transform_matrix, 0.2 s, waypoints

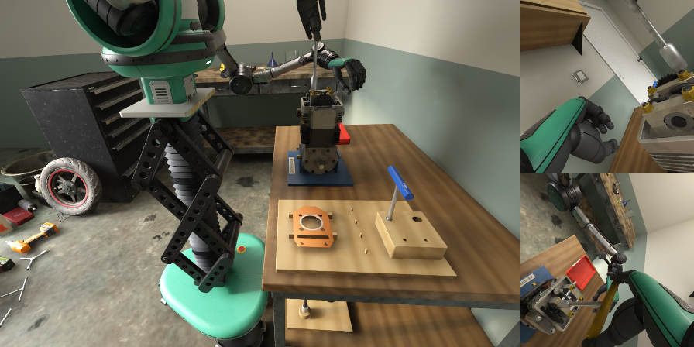R 398 76 1211, 42 1 -91, -8 100 -3, 96, tips 24 -11 121, 22 117 119, 4 119 125, -15 130 111, -33 115 94. L 534 166 1041, 32 -49 -81, -42 69 -59, 16, tips 15 -31 124, 21 -62 125, 4 -62 125, -12 -63 122, -28 -65 109. Base. Camera 313 -736 1242, -11 85 -51, 99 9 -6
right matrix: -0.903 -0.079 0.423 0.398 -0.084 0.996 0.006 0.076 -0.422 -0.031 -0.906 1.211; gripper: 0.096; thumb: 0.024 -0.011 0.121; index: 0.022 0.117 0.119; middle: 0.004 0.119 0.125; ring: -0.015 0.130 0.111; little: -0.033 0.115 0.094
left matrix: -0.850 -0.417 0.321 0.534 -0.526 0.694 -0.492 0.166 -0.017 -0.587 -0.809 1.041; gripper: 0.016; thumb: 0.015 -0.031 0.124; index: 0.021 -0.062 0.125; middle: 0.004 -0.062 0.125; ring: -0.012 -0.063 0.122; little: -0.028 -0.065 0.109
base: 0.000 0.000 0.000

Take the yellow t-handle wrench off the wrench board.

right matrix: -0.903 -0.114 0.414 0.400 -0.101 0.994 0.052 0.075 -0.417 0.005 -0.909 1.210; thumb: 0.022 -0.001 0.124; index: 0.022 0.118 0.119; middle: 0.005 0.107 0.129; little: -0.034 0.116 0.094
left ring: -0.012 -0.062 0.122; little: -0.028 -0.064 0.109
